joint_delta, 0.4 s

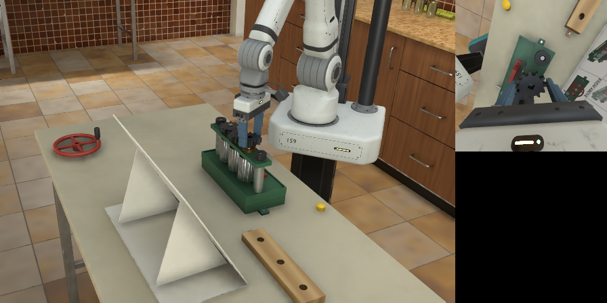R joints 18 10 131 0 40 87, 412 -112 183, 0 0 -100, 97 -26 0, 63. Torso joints 510. Base. Camera 1589 195 776, -84 -26 -47, -32 95 4

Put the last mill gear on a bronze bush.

R500506503500491500490 B500500500
